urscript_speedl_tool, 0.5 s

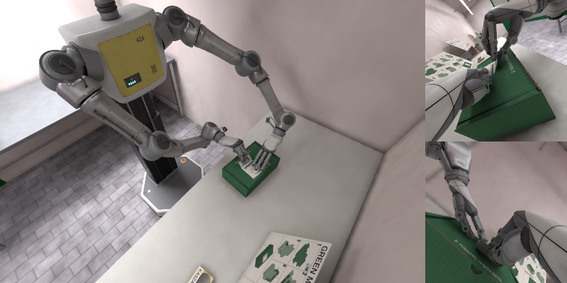R 123 809 557, 50 67 -55, 55 -74 -39, 0, tips 17 39 135, 25 54 136, 6 54 135, -12 54 130. L 235 872 598, -11 99 -13, 60 17 78, 37, tips 31 -108 96, 29 -155 105, 5 -168 108, -19 -156 105. Base. Camera 1723, -4 77 64, 100 5 0

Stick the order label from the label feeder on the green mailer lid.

speedl(in_tool([0.008, 0.007, -0.001, 0.00, 0.00, -0.45]), a=5) # right
rq_move(197) # right
set_thumb([-0.005, -0.030, -0.002]) # right
set_index([-0.001, 0.033, -0.004]) # right
set_middle([0.000, 0.033, 0.002]) # right
set_ring([0.000, 0.033, 0.002]) # right
speedl(in_tool([0.000, 0.000, 0.000, 0.00, 0.00, 0.00]), a=5) # left
rq_move(134) # left
set_thumb([-0.003, 0.014, 0.011]) # left
set_index([0.000, 0.000, -0.002]) # left
set_middle([0.001, 0.002, 0.001]) # left
set_ring([0.000, 0.002, 0.004]) # left
set_base([0.000, 0.000, 0.000])
